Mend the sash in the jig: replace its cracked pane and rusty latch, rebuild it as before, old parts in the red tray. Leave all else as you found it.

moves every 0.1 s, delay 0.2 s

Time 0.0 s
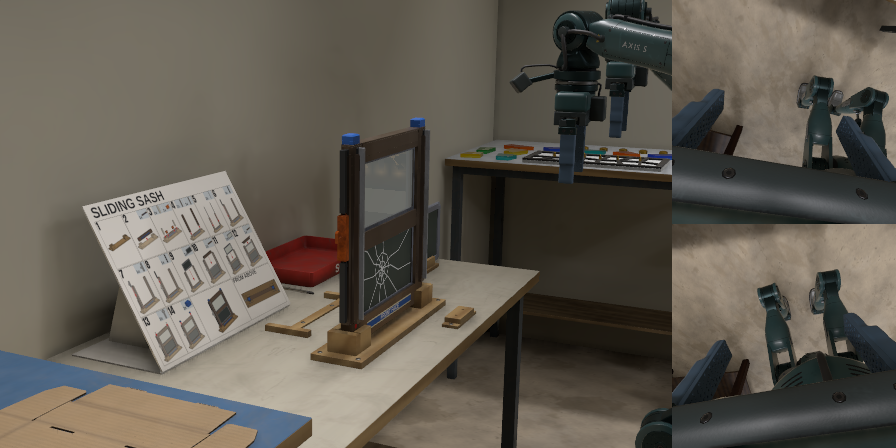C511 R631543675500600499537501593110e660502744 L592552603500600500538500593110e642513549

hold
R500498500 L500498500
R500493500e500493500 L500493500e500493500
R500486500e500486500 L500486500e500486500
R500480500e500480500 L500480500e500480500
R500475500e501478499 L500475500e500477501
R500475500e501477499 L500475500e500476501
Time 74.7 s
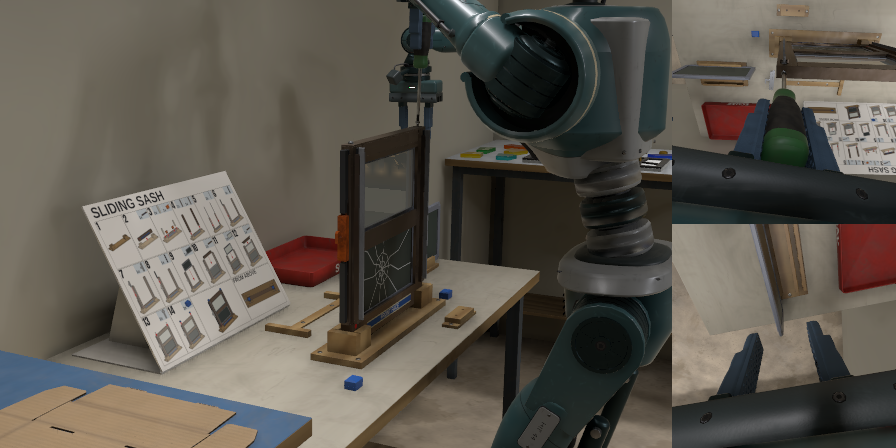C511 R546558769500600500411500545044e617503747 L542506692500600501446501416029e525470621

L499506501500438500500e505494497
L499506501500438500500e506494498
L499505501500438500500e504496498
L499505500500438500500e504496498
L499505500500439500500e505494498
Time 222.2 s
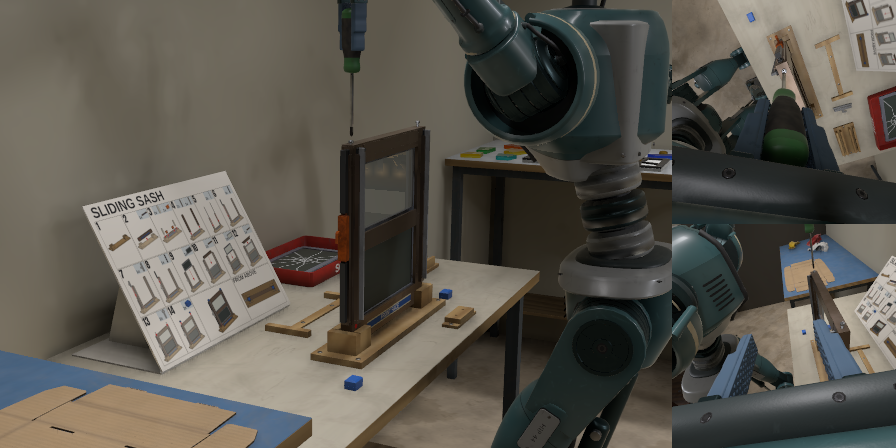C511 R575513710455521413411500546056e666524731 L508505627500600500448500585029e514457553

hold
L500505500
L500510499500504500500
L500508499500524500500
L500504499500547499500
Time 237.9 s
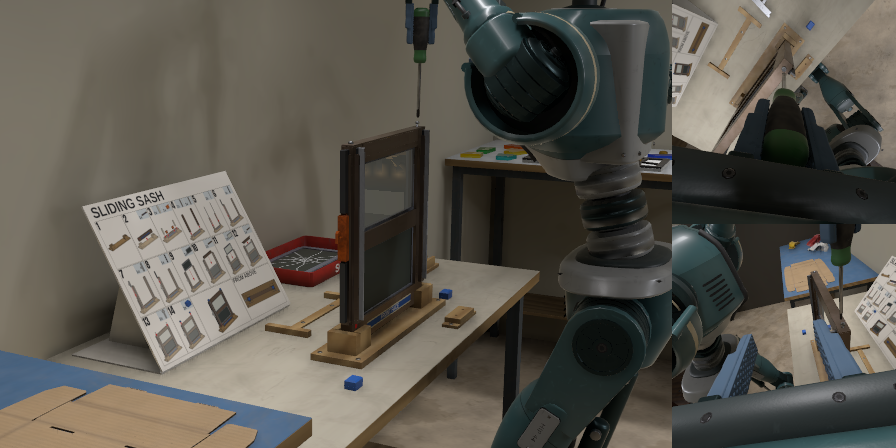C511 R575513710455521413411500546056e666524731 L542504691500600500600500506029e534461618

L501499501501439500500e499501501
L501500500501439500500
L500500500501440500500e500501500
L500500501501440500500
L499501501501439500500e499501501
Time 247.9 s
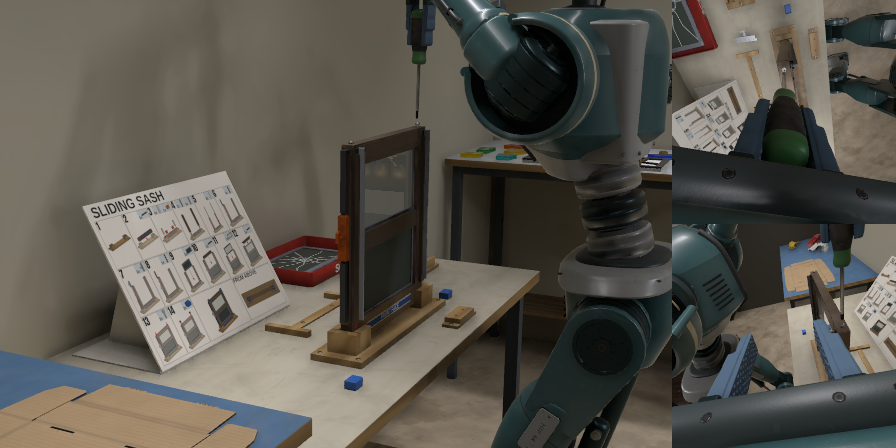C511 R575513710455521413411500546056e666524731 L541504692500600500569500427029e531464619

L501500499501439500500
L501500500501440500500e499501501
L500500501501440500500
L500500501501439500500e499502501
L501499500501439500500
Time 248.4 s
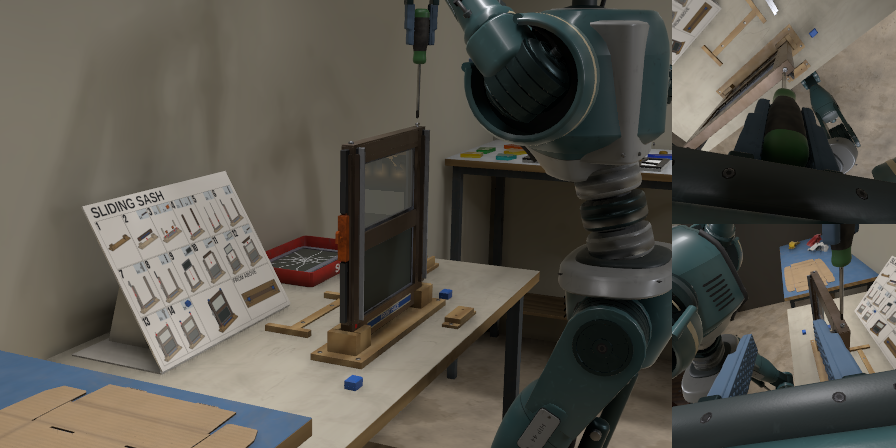C511 R575513710455521413411500546056e666524731 L542504691500600500596500527029e534461618

L501500500501440500500e500500500
L500500500501440500500e499501501
L500500500501440500500
L500501501501439500500e499501501
L500504501501443500500
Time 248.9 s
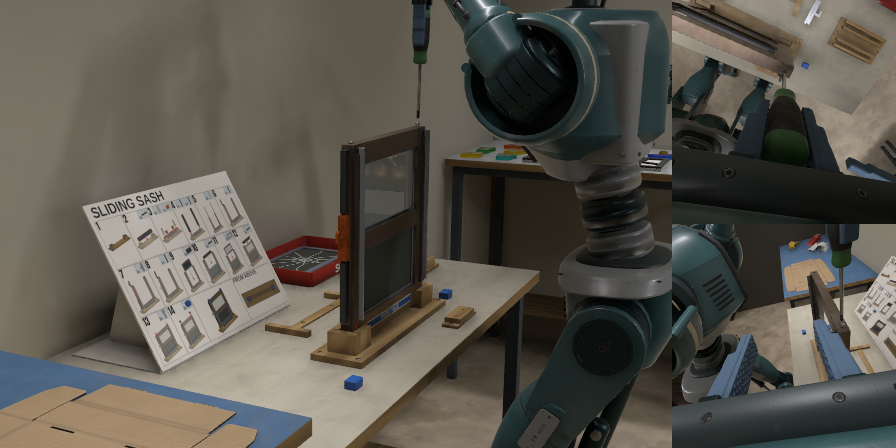C511 R575513710455521413411500546056e666524731 L542504692500600500520500598029e534462618

L499507500501464500500
L499508500500490500500
L500506500500522500500
L501503500499546500500
L500502499499558500500e492508502
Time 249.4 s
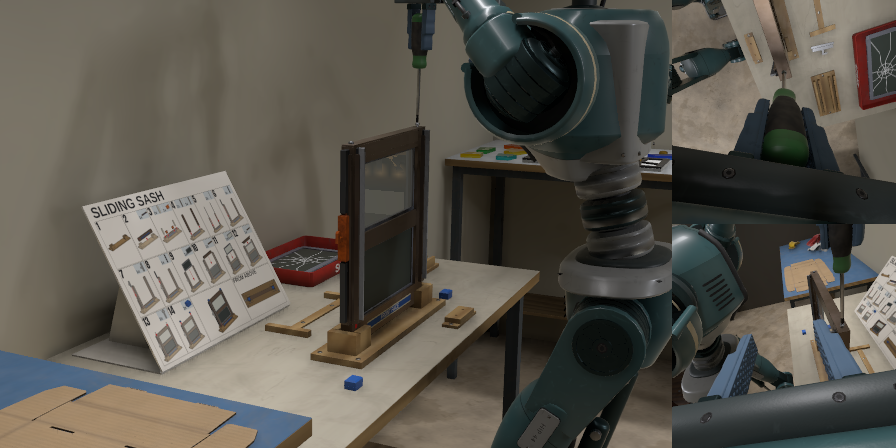C511 R575513710455521413411500546056e666524731 L542507692500600500448500586029e533462618

L500502499498561500500
L500502499498561500500e493507502
L500502499498561500500
L500502499498561500500e494507502
L499502499498562500500
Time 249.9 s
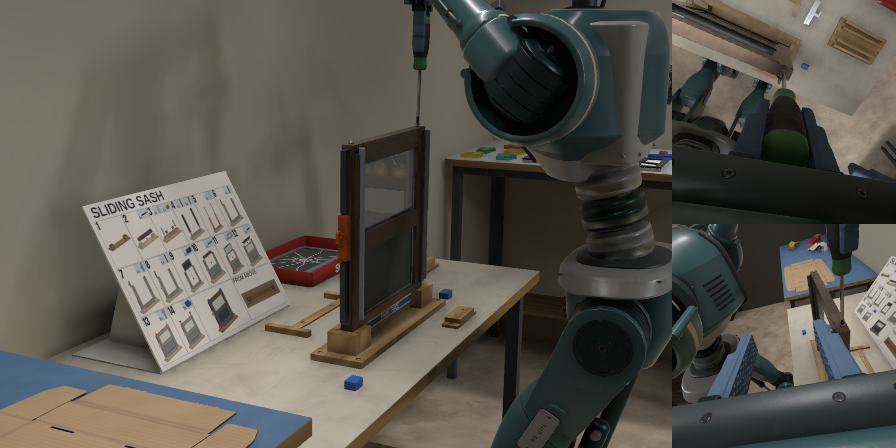C511 R575513710455521413411500546056e666524731 L542507692500600501531499595029e529466619

L499502499498562500500
L499502499498561500500e494510504
L499503499498561500500
L500503499498562500500e497508504
L500503499497562500500
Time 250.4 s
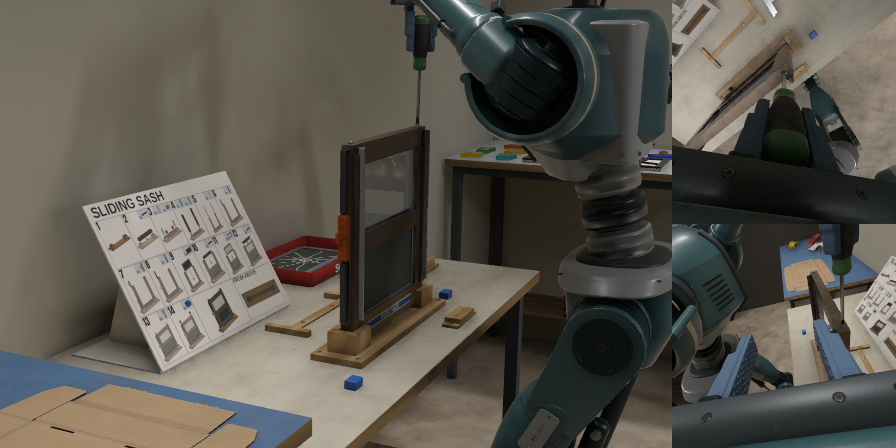C511 R575513710455521413411500546056e666524731 L542507692500600501600500506029e525470620

L500503500497561501500e500504503
L499503500498561500500e501501502
L499503499498561500500e500501501
L499503500498561500500e501500501
L500503500498562501500
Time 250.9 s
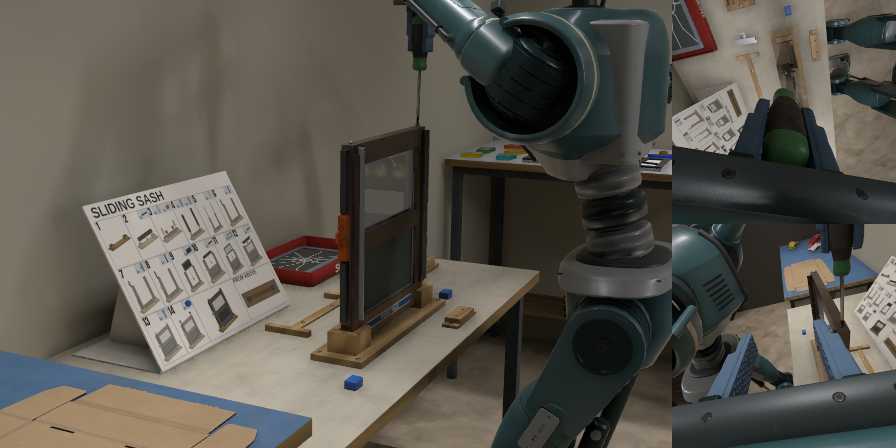C511 R575513710455521413411500546056e666524731 L541507692500600501551501414029e524473621

L500503500498562501500e501501501
L500502500498562500500e502500501
L499503500498561500500
L500502500498557500500e501500500
L500502500499537500500
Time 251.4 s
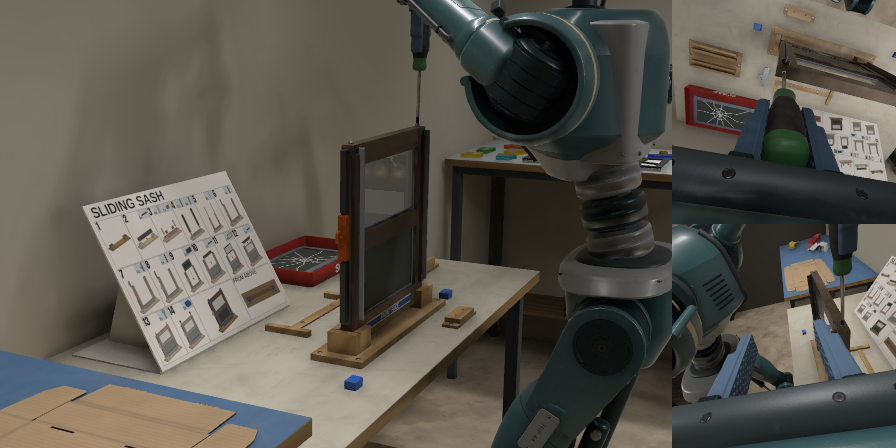C511 R575513710455521413411500546056e666524731 L541507692500600501447501415029e524473622

L500502500499515500500
hold
hold
L500496499
L500491499500496500500
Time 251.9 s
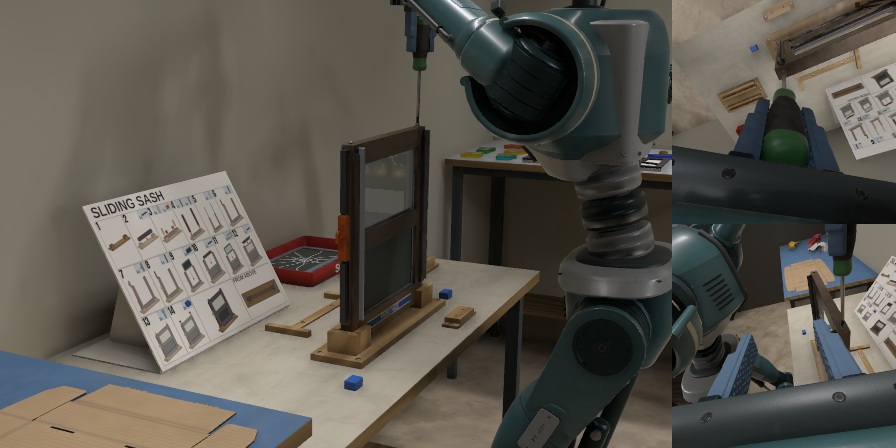C511 R575513710455521413411500546056e666524731 L541507692500600500411500455029e525473622

L499491500500476500500e507492499
L499495500501454501500e507490497
L500498500501442501500e506491496
L500499499501440500500
L499500499501440500500e505492496
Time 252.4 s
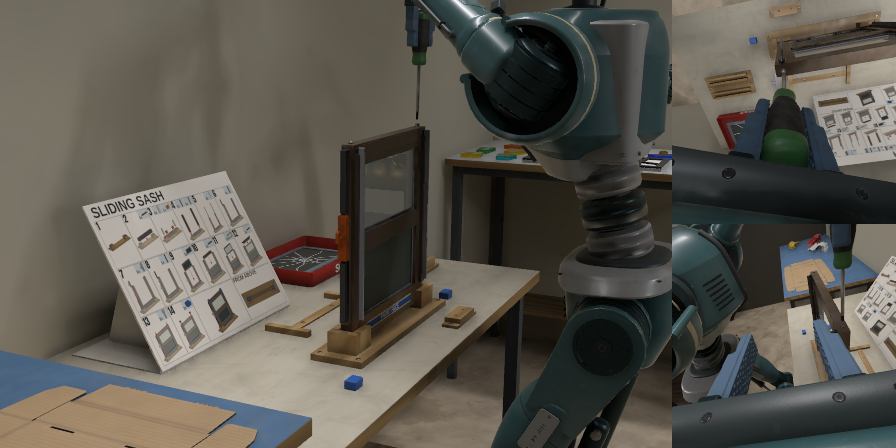C511 R575513710455521413411500546056e666524731 L541505692500600500430500429029e527470621

L499500499501439500500
L500499499501439500500e506490496
L500499499501440500500
L500499500501440500500e508490496
L500500500501439500500
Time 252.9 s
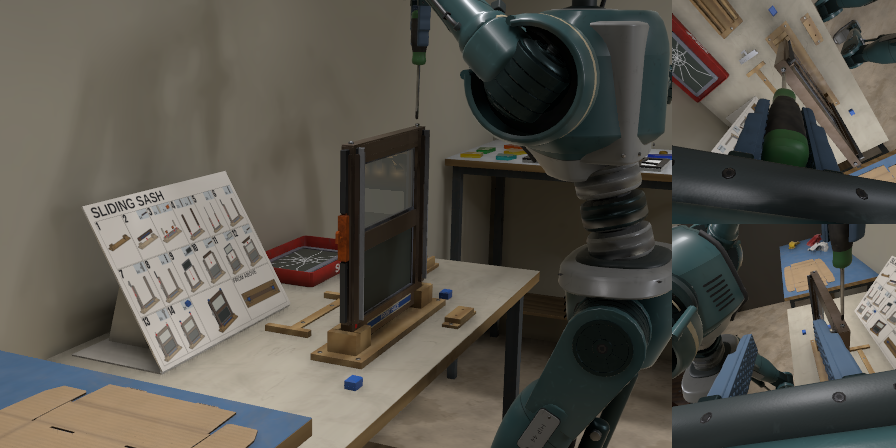C511 R575513710455521413411500546056e666524731 L541505692500600500531500405029e529466619

L501499500501439500500e510491497
L501500499501440500500e505495498
L501500500501440500500
L500500500501439500500e500500500
L500499500501439500500
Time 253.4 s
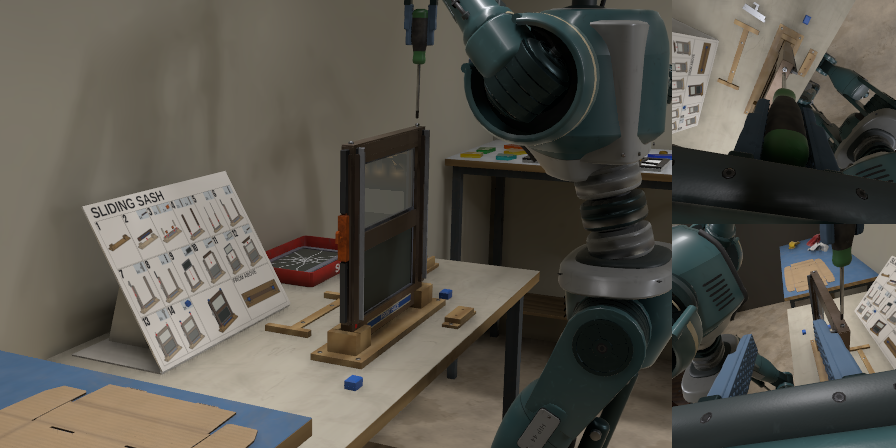C511 R575513710455521413411500546056e666524731 L541504691500600500599500484029e533462618

L501499500501440500500e500500500
L501500500501440500500e499502501
L501500501501439500500
L500500501501439500500e500500501
L500500501501440500500
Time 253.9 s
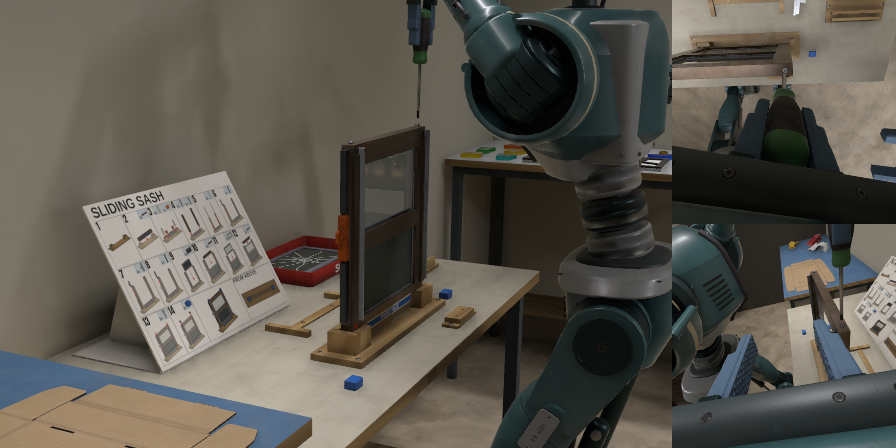C511 R575513710455521413411500546056e666524731 L542504691500600500568500573029e533462618

L500502500501440500500e499501500
L500503500501443500500
L500502500501463500500
hold
L500500500500498500500
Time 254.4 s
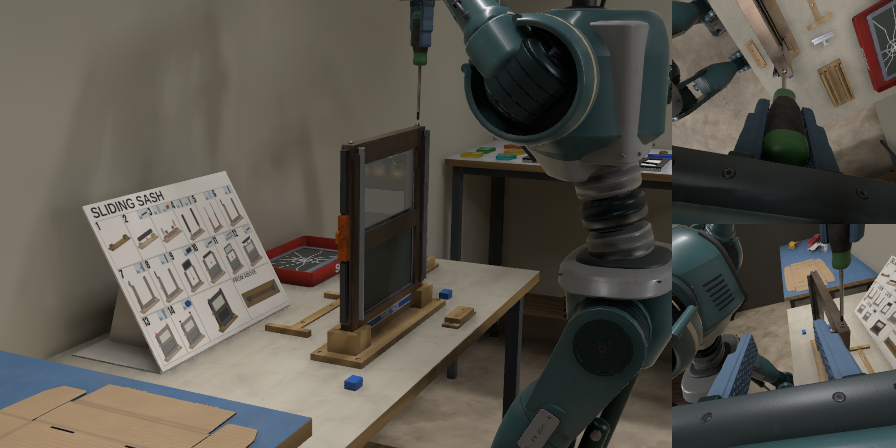C511 R575513710455521413411500546056e666524731 L542505692500600500458500591029e534462618

hold
L500501500
L500506501
L500510501500504500500
L500508501499524500500
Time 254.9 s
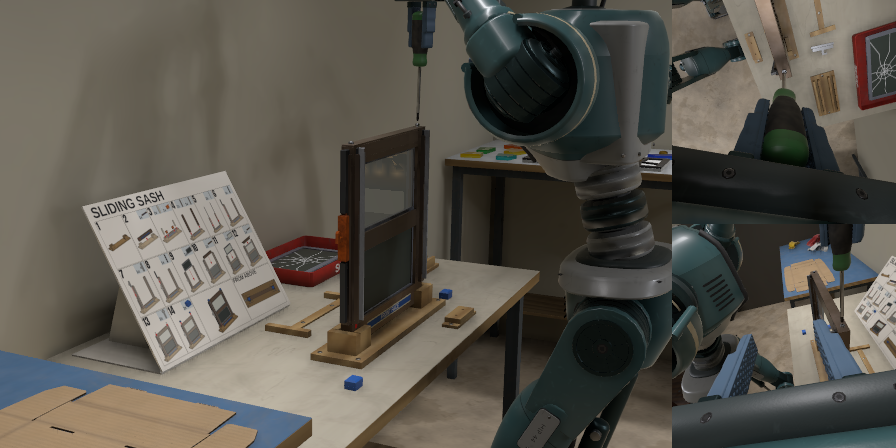C511 R575513710455521413411500546056e666524731 L542506692500600500447500585029e534462618

L500503500499546500500
L500503499499558500500
L500504499499561500500e488510503
L500504499498561500500e491509503
L500504500498562500500e492510504
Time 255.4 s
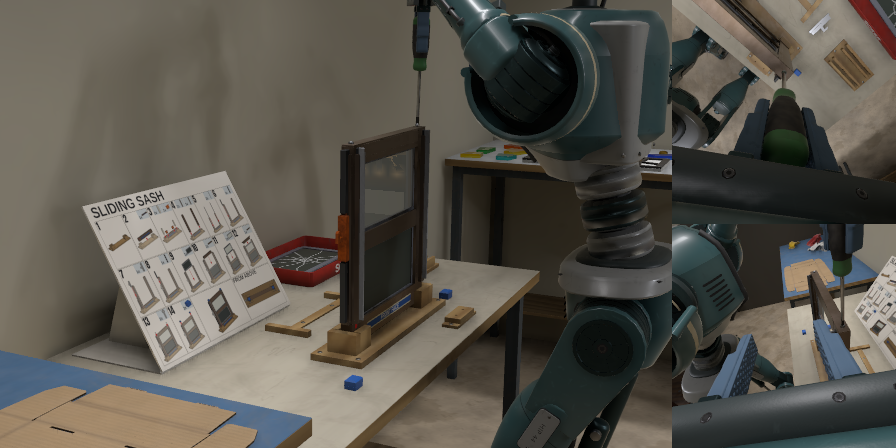C511 R575513710455521413411500546056e666524731 L542507692500600500508500600029e530465619

L499504500498562499500e492511503
L499504499498561499500e493511503
L499504499498561500500e493511504
L500504500498561500500e494511504
L499504500498562500500e495510505
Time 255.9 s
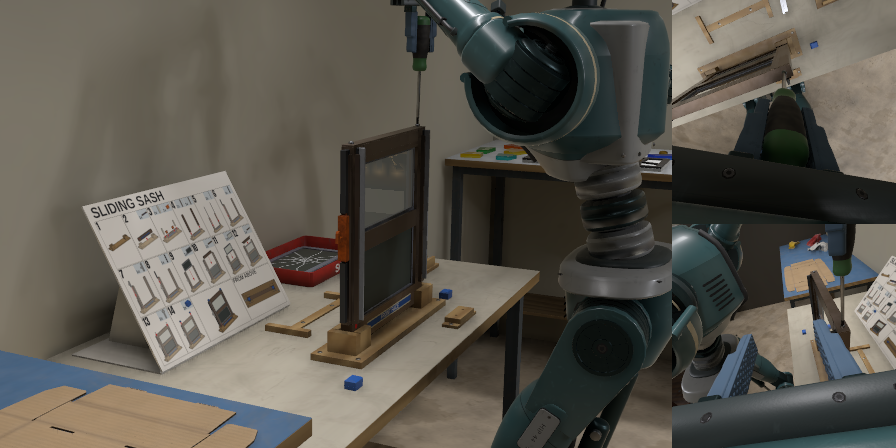C511 R575513710455521413411500546056e666524731 L542507692500600501592499538029e526469620

L499504500498562500500e495510504
L499504500498561500500e498505502
L499504500498561500500e500502501
L499504500498561500500e500501501
L499504500498562501500e501500501
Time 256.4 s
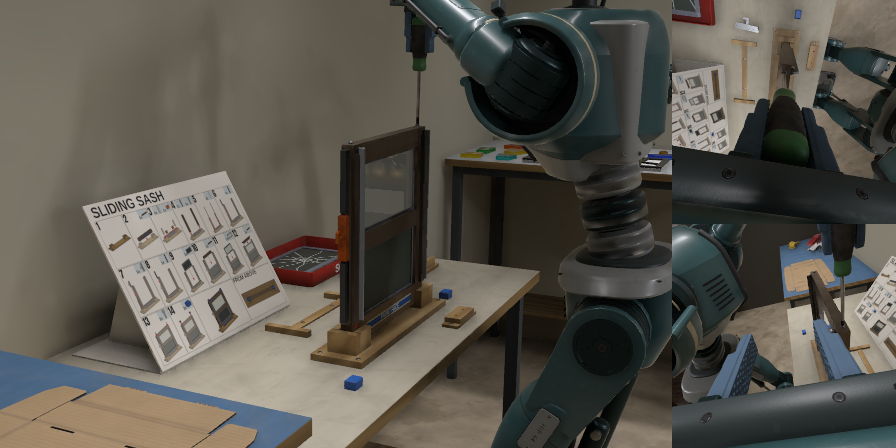C511 R575513710455521413411500546056e666524731 L541507692500600501583500444029e524473622

L500504501498562501500e500503502
L500504501498561500500e501501501
L499504501498561500500e501501501
L499504500499562500500e499503501
L500504500499561500500e499501500
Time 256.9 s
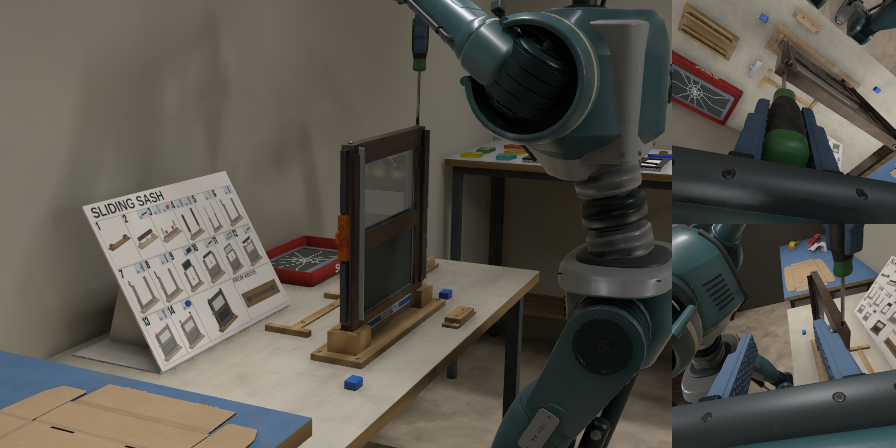C511 R575513710455521413411500546056e666524731 L541507692501600500477500403029e524473622

L500504501499557500500e499502501
L500504501499537500500e499503502
L500504501499515500500
hold
L500504500500501500500
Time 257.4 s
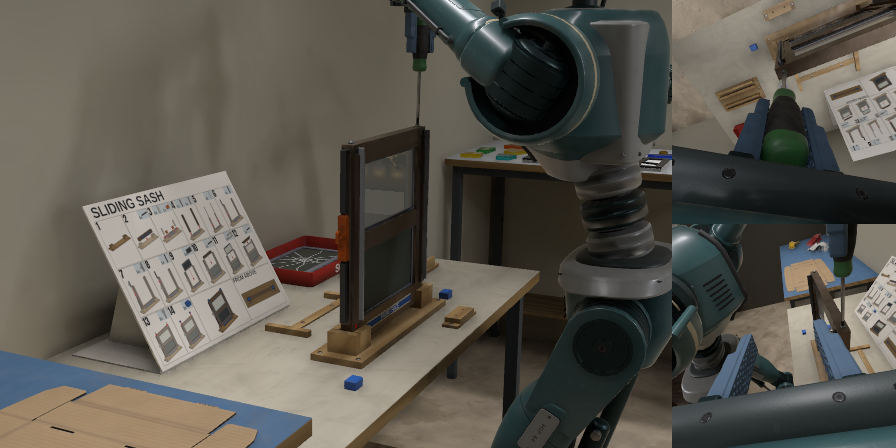C511 R575513710455521413411500546056e666524731 L541508692500600500411500454029e525474622

hold
hold
L500498501
L500493501500496500500
L499492500500476500500
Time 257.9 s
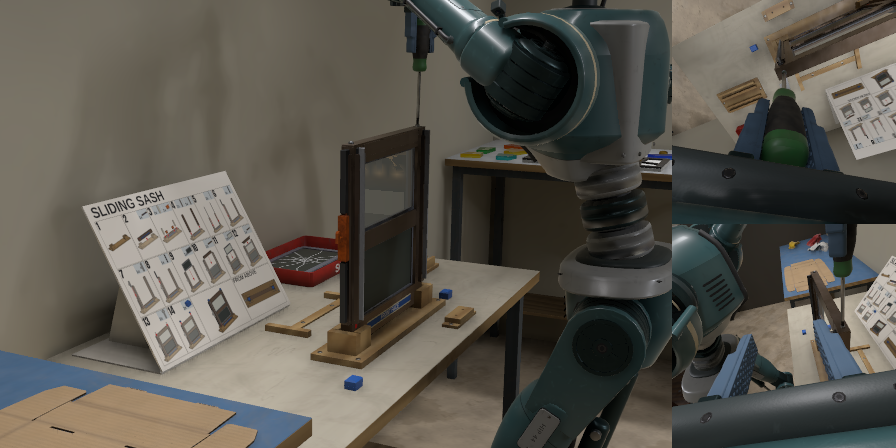C511 R575513710455521413411500546056e666524731 L541508692500600500411500455029e524474622

L499495499501454500500e504492498
L499498499501442501500e505490496
L499499499501440501500
L500500500501440500500e504492496
L499500499501440500500
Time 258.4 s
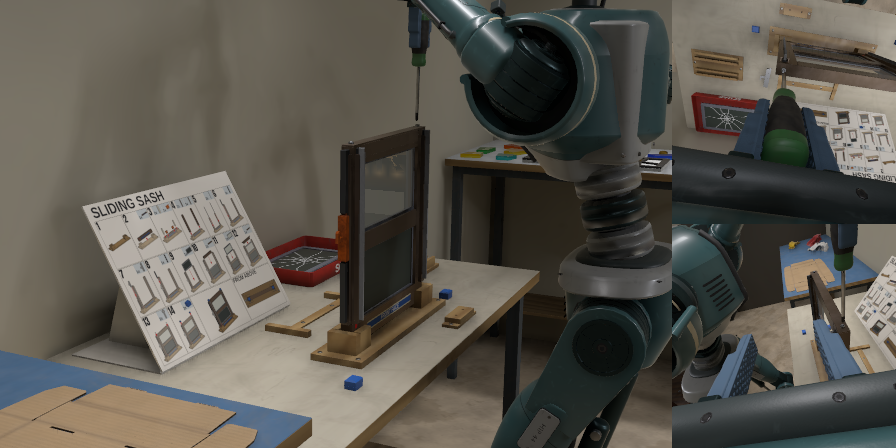C511 R575513710455521413411500546056e666524731 L541505692500600500457500410029e526471622

L499499499501439500500e506490496
L500499499501439500500
L500499499501440500500e507491496
L501500499501440500500
L500500500501440500500e509490496
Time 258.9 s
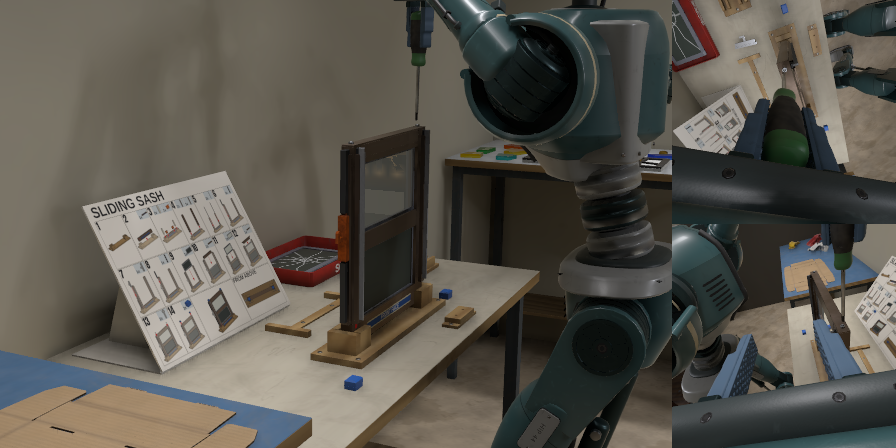C511 R575513710455521413411500546056e666524731 L541505692500600500560500420029e529467620

L500500500501440500500
L501499500501439500500
L502500500501439500500
L501500500501440500500e501499500
L501500500501440500500
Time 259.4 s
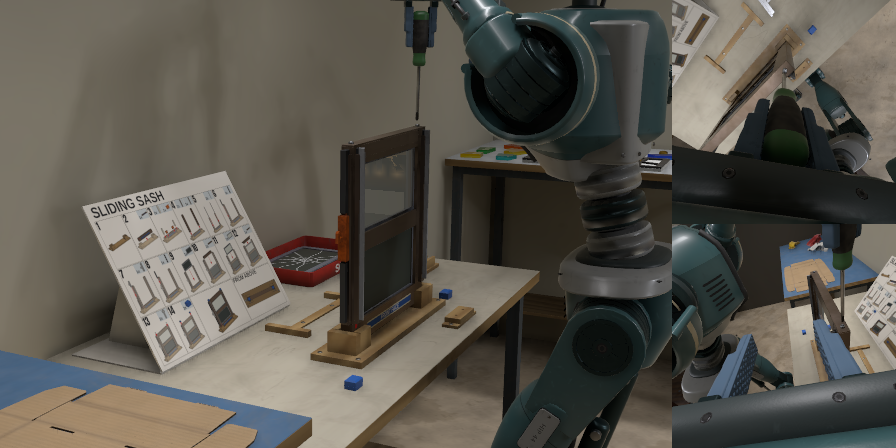C511 R575513710455521413411500546056e666524731 L541505692500600500599500517029e533462618

L500500500501439500500e499501501
L500499501501439500500e498503502
L500499501501440500500
L500500501501440500500e500501501
L500502501501439500500
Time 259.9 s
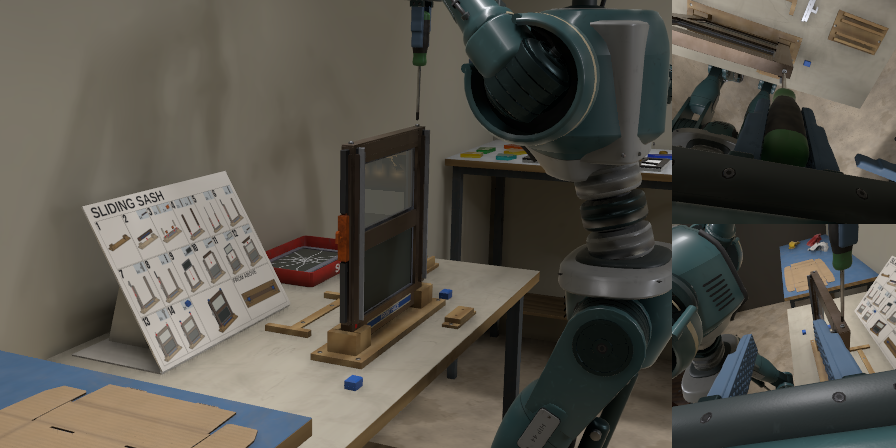C511 R575513710455521413411500546056e666524731 L542505692500600500530500595029e533462618

L500504501501443500500e498502501
L500503500500464500500e498502501
L500501500500486500500
hold
hold
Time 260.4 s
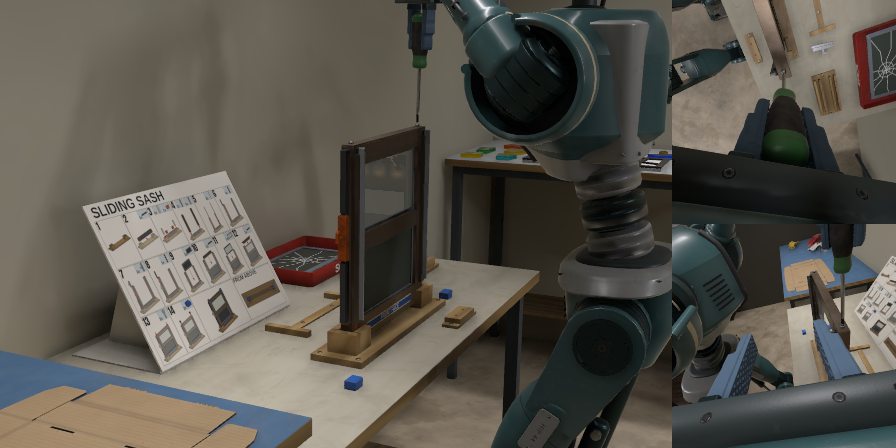C511 R575513710455521413411500546056e666524731 L542506692500600500447500585029e533463619

L501504499
L501507498500504500500
L500506499500524500500
L500503499499546500500
L500503499498558500500e491510503
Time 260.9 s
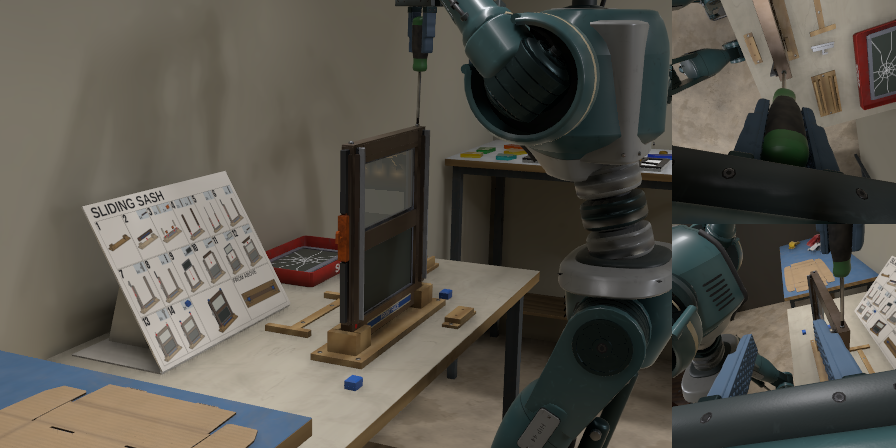C511 R575513710455521413411500546056e666524731 L542508692500600500451500587029e532463618

L500503499498561499500
L500503499498562499500
L500503499498562500500e492510503
L500503499498561500500
L500503499498561500500e494509503
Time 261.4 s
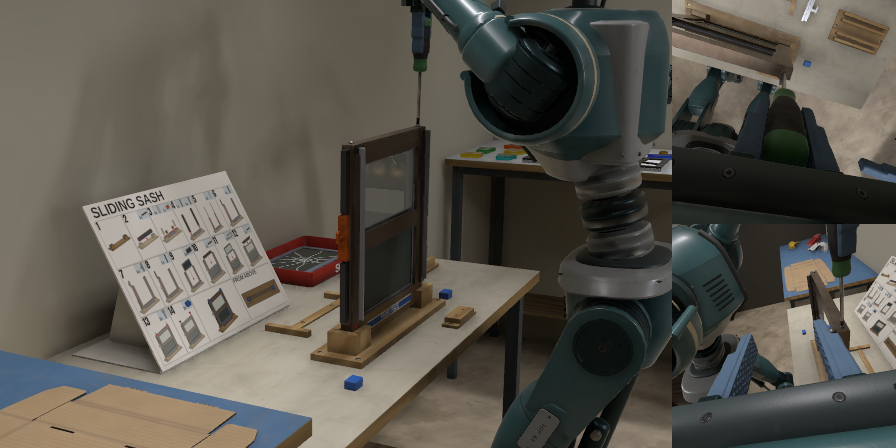C511 R575513710455521413411500546056e666524731 L542508692500600501551499586029e527468619

L499504499497561499500
L499504499497561500500
L500504499498561500500e496509504
L499504499498562500500e498505502
L499504499497562500500e500502502
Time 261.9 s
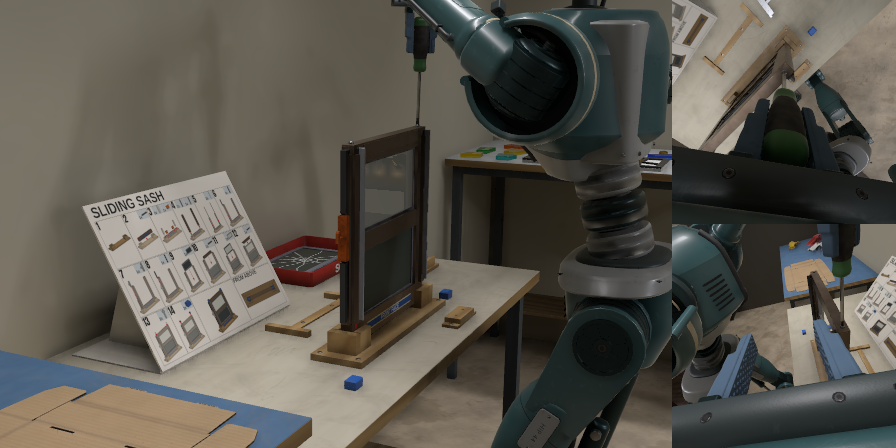C511 R575513710455521413411500546056e666524731 L542508692500600501600500496029e524472621

L499504500497559500500e500503503
L500504500498546500500e499505503
L500500500500491500500e501499500
hold
hold
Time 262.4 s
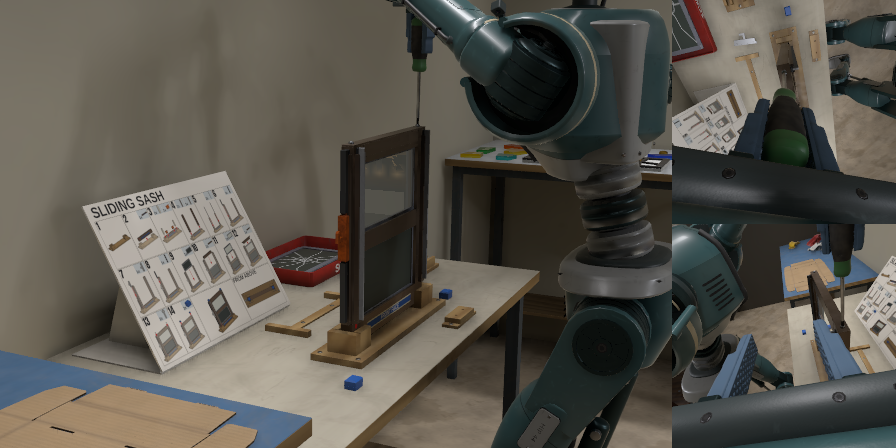C511 R575513710455521413411500546056e666524731 L541508692501600501560501420029e523474621

hold
hold
L500485500500499500500
L501472498500495500500e515485499
L506472494501478500500e515478493
L511486490501460500500e508481489
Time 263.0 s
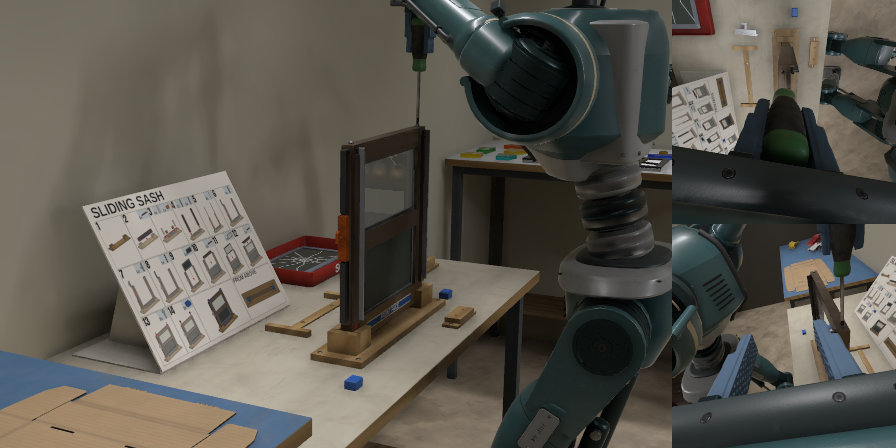C511 R575513710455521413411500546056e666524731 L541506692500600500576500435029e524473621

L513494489501449500500e503484488
L513497488501446499500e503485487
R500500500 L514498487500446499500e505485487
L514497487500446499500e504487488
L514498488501445499500e504487488
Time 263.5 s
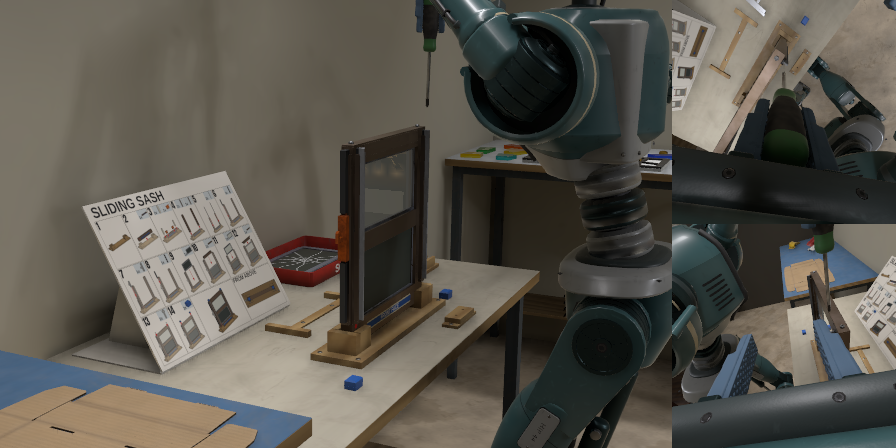C511 R575513710455521413411500546056e666524731 L546498688500600501599500488029e529463616

L514502489502447498500e502486484
L517516494508455493500e492489478
R500502500 L519531500515465488500e479494471
R499510498 L518546507522480484500e468504470
R499519497 L517553512527493483500e463513474
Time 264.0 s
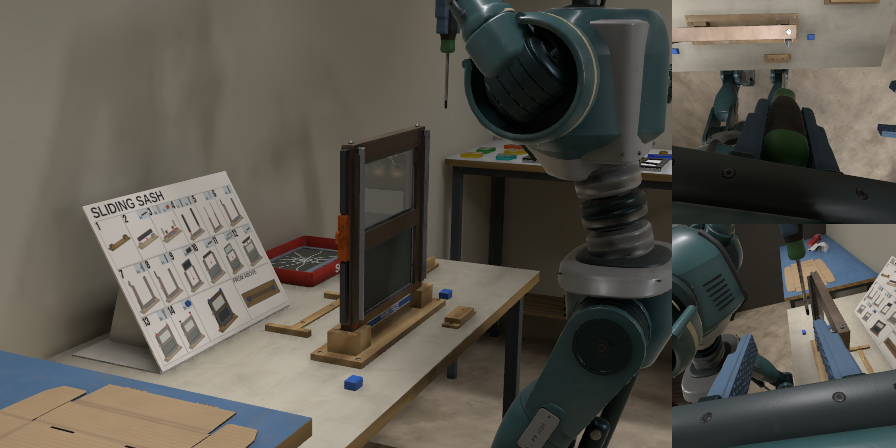C511 R575513710455521413411500546056e666524731 L555500682503600506561494579029e530456608

R499526497 L517553513528499485500e467517480
R499527498 L517548512527501486500e477514487
R499527497 L514536509521501489500
R499526497 L509524505514501492500
R499524497 L505512503508501496500
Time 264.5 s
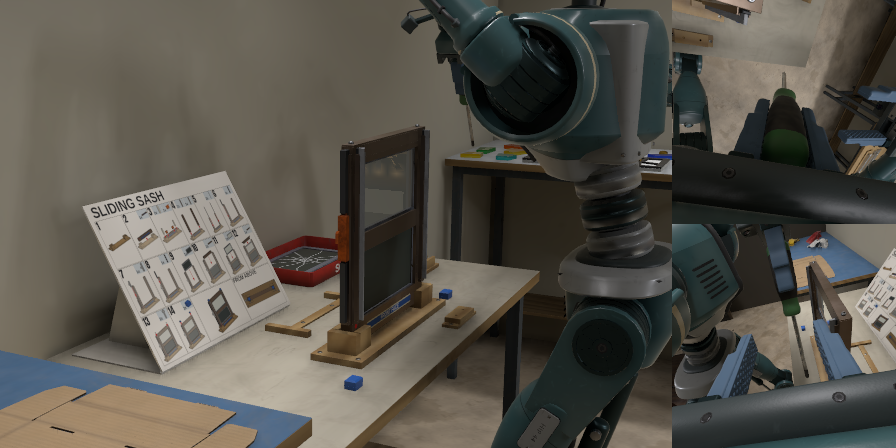C511 R574521709455521413411500546056e668525729 L563523686523586545539450577029e515461596

R499521497 L502504501503501499500
R500513498
hold
hold
hold
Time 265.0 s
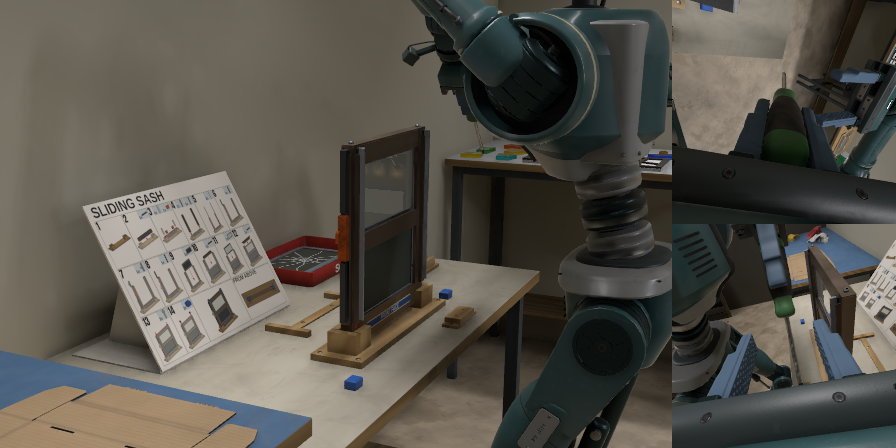C511 R574534708455521413411500546056e669525729 L566532688531574559534433566029e514461596

R492502487500500500488
R485504474
R482505468
R484505471
R488504477
